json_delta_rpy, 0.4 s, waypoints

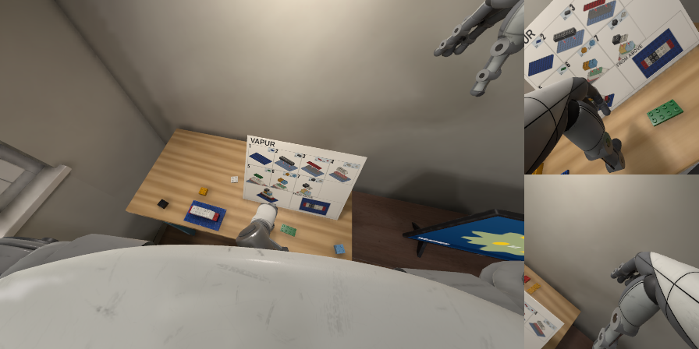R 511 -320 574, -1 -1 -100, 100 0 -1, 104, tips 9 -10 133, 25 112 135, 7 113 135, -11 113 131. L 315 -1 83, 1 2 -100, -98 19 -1, 27, tips 15 -20 122, 17 -81 123, 7 -47 80, -11 -43 71. Base. Head 6 60. Camera 149 5 765, 48 5 -88, 10 -100 0

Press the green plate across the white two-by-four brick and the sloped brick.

{"right": {"position": {"x": -0.8, "y": -0.9, "z": -0.2}}, "left": {"position": {"x": -7.0, "y": -83.3, "z": -27.1}, "rotation": {"roll": -1.1, "pitch": 0.4, "yaw": -5.1}, "grip": 0.27, "thumb": {"thumb_x": 0.1, "thumb_y": 0.1, "thumb_z": 0.0}, "middle": {"middle_x": 0.0, "middle_y": 0.0, "middle_z": 0.1}, "ring": {"ring_x": 0.0, "ring_y": 0.0, "ring_z": 0.1}}, "base": {"forward": 0.0, "left": 0.1, "turn_left": 0.0}}
